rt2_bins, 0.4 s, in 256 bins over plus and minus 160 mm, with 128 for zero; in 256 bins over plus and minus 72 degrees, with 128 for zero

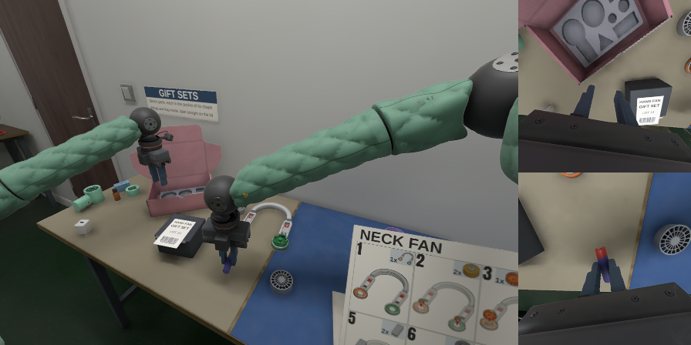R 497 277 71, 0 0 -100, 21 -98 0, 16. L 629 625 171, 0 0 -100, -17 -98 0, 36. Base. Camera 145 44 551, 82 34 -46, 38 -92 0

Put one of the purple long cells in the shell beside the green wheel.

0 196 103 147 128 128 123 234 129 128 128 128 128 128 171 128 128 128
